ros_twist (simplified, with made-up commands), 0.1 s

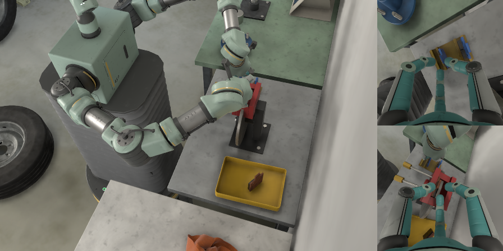R 569 -18 287, -2 73 -68, 100 4 0, 23, tips 0 -20 147, 17 10 147, -17 9 147. L 500 193 120, -4 42 -91, 99 10 0, 22, tips 0 19 146, 16 -10 146, -17 -9 146. Base. Camera 765 -790 1217, -27 51 -82, 93 37 -7

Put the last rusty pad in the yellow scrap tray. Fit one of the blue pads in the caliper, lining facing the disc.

right_twist: {linear: {x: -0.001, y: 0.039, z: -0.045}, angular: {x: 0.00, y: 0.00, z: 0.00}}
right_gripper: {position: 0.023}
right_thumb: {thumb_x: 0.000, thumb_y: 0.000, thumb_z: 0.000}
right_index: {index_x: 0.000, index_y: 0.000, index_z: 0.000}
right_middle: {middle_x: 0.000, middle_y: 0.000, middle_z: 0.000}
left_twist: {linear: {x: -0.004, y: 0.025, z: -0.066}, angular: {x: -0.08, y: 0.00, z: 0.00}}
left_gripper: {position: 0.023}
left_thumb: {thumb_x: 0.000, thumb_y: 0.000, thumb_z: 0.000}
left_index: {index_x: 0.000, index_y: 0.000, index_z: 0.000}
left_middle: {middle_x: 0.000, middle_y: 0.000, middle_z: 0.000}
cmd_vel: {linear: {x: 0.000, y: 0.000}, angular: {z: 0.00}}
